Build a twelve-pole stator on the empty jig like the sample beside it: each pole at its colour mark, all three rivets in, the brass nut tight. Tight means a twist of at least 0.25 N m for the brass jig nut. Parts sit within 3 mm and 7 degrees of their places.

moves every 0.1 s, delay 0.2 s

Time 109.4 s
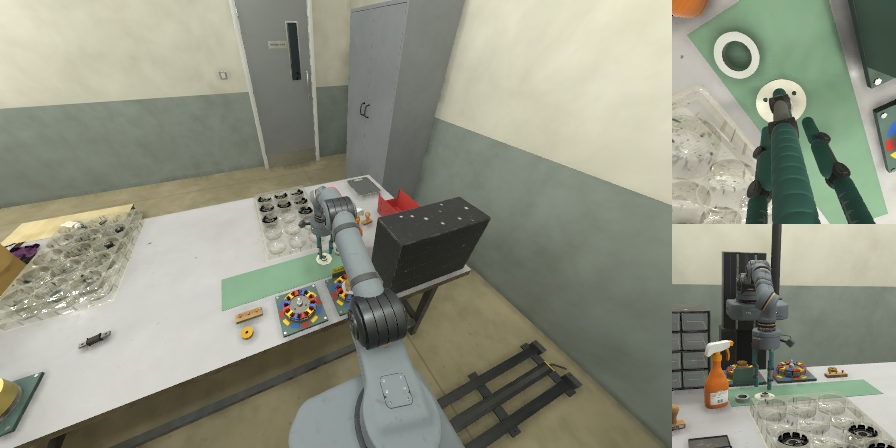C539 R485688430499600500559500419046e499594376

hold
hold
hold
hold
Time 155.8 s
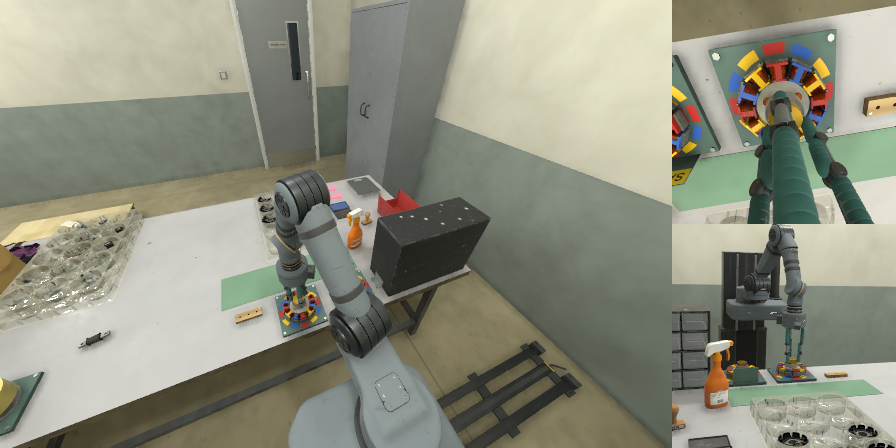C539 R463683366500600501440500420040e481558343

R500500500500500500510
R500500500500500500509
hold
hold
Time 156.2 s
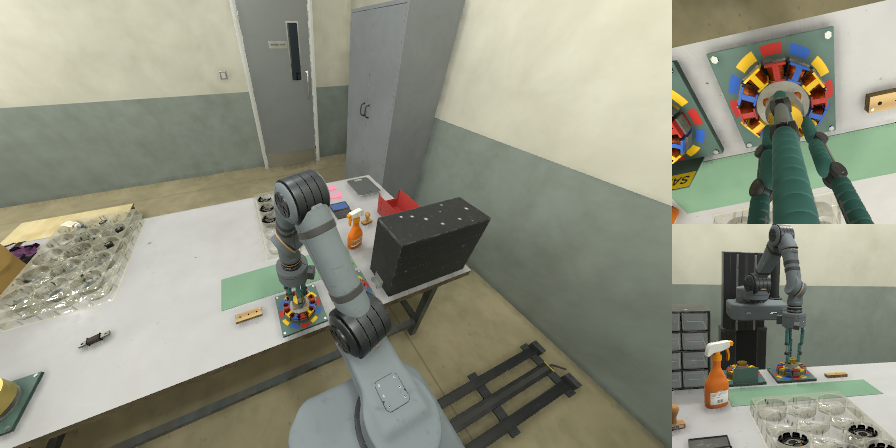C539 R463683366500600501438500421041e481558343

R500500500500496500500
R500500500500477499500
R500500500500456499500
R500500500500445500500
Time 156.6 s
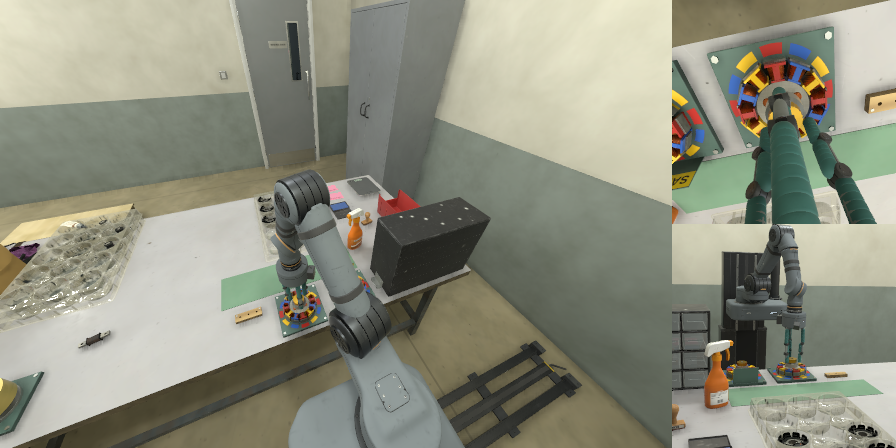C539 R463683366500600501440500420049e481558343

R501500500500441500500
R500500500500440500500
R500500500499439500500e508504502
R500500500499439500500
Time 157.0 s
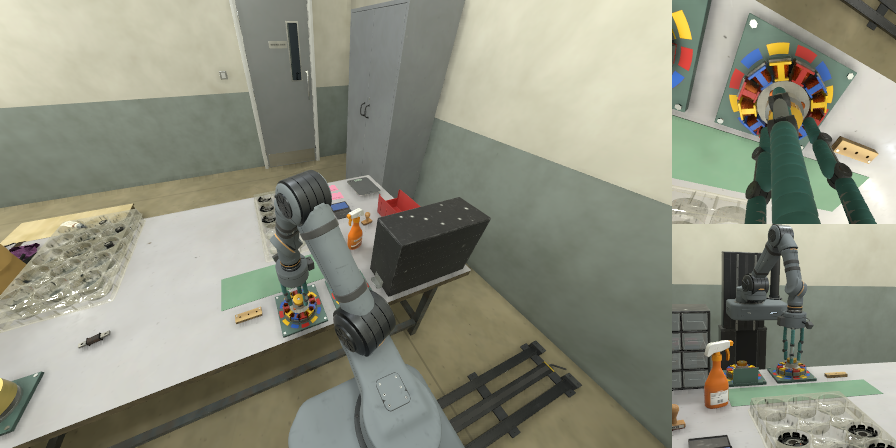C539 R463683366500600501509501400049e482558343

R501500500499439500500
R500500500500440500500
R499500500500440500500
R500500500500439500500
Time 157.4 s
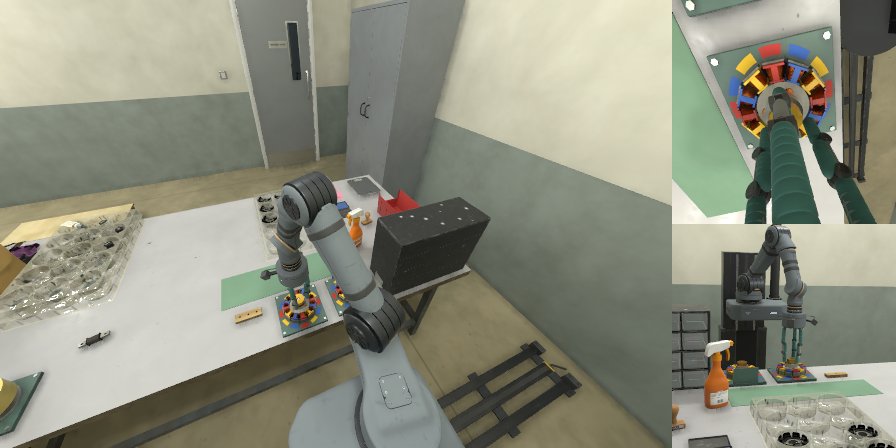C539 R463683366500600501589500455049e485559343

R501500500499439499500
R500500500499439499500
R499500500500439500500
R500500500500440500500
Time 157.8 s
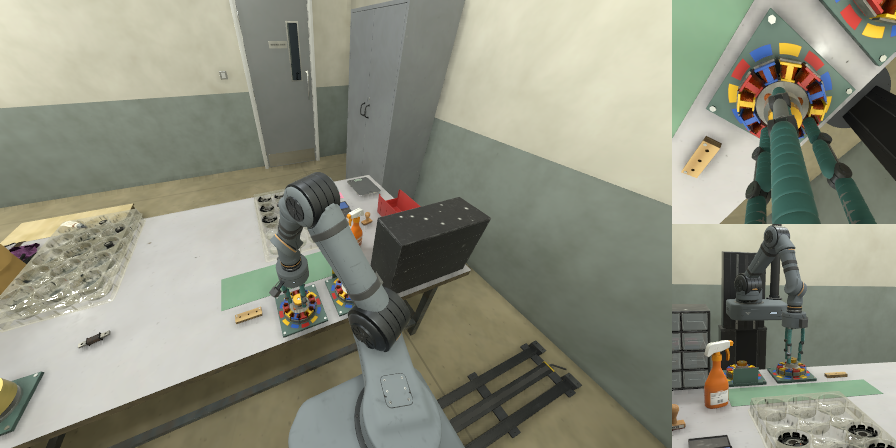C539 R463683366500600501595499532049e486560343

R501500500499440499500
R500500500499440499500
R500501500500439500500
R500500500500440500500
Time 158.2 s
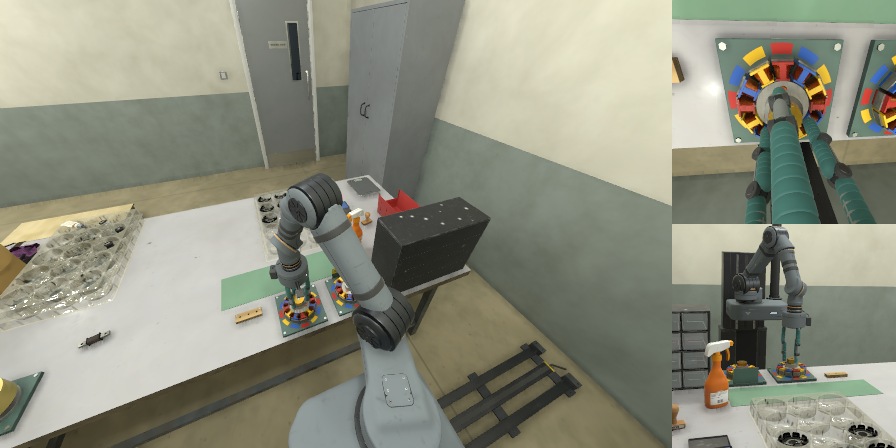C539 R463682366500600501534499594049e487560343

R500500500500440499500
R500500500499442499500
R500500500499448499460
R500500500500467500460
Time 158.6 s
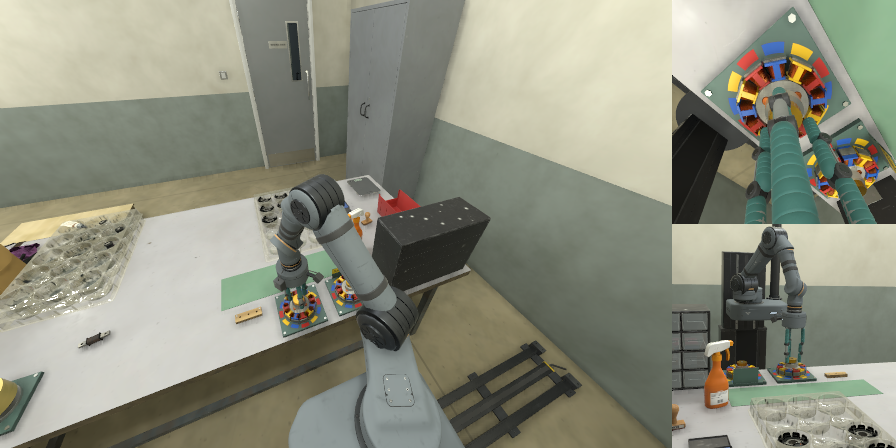C539 R463683366500600501448499585049e488561342

R500500500500488500460
R500500500500499500460
R501500500500501500490
R501500500500500500490
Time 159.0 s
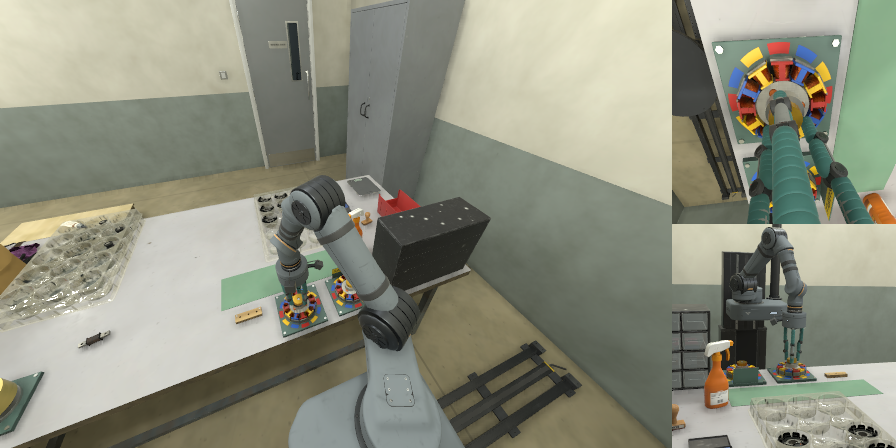C539 R463683366500600501413500549040e488561343

R500500500500504500490
R500500500500523500500
R501500500500543500500
R501500500500555501500
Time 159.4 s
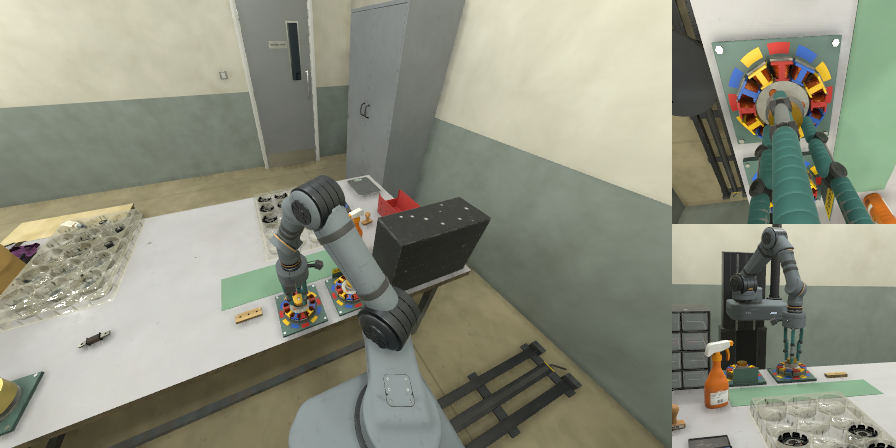C539 R463683366500600501414500551040e488561343

R501500500501559501500
R501500500501560500500
R500500500500560501500
R501500500500562501500
